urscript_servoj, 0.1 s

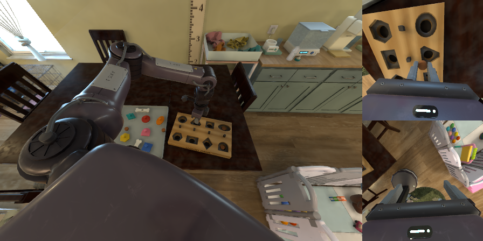R joints -15 131 8 108 -66 34 124, 431 -409 300, 0 0 -100, 0 -100 0, 110. L joints 90 38 -108 90 -73 0 61, 505 194 89, -1 1 -100, 99 15 0, 23. Torso joints 883. Base. Head 35 55. Camera 116 40 668, 47 33 -82, 57 -82 0
servoj([-0.2546, 2.2902, 0.1387, 1.8772, -1.1521, 0.5973, 2.1557]) # right
rq_move(0) # right
servoj([1.5670, 0.6619, -1.8768, 1.5674, -1.2690, -0.0047, 1.0599]) # left
rq_move(201) # left
set_torso([0.883])
set_base([0.000, 0.000, 0.0000])
set_head([0.6053, 0.9601])

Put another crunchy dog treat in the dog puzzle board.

servoj([-0.2554, 2.2886, 0.1382, 1.8786, -1.1507, 0.5952, 2.1566]) # right
servoj([1.5712, 0.4927, -1.9122, 1.4038, -1.2318, 0.0557, 1.1883]) # left
rq_move(205) # left
set_torso([0.884])
set_base([0.000, 0.000, -0.0003])
set_head([0.6035, 0.9601])
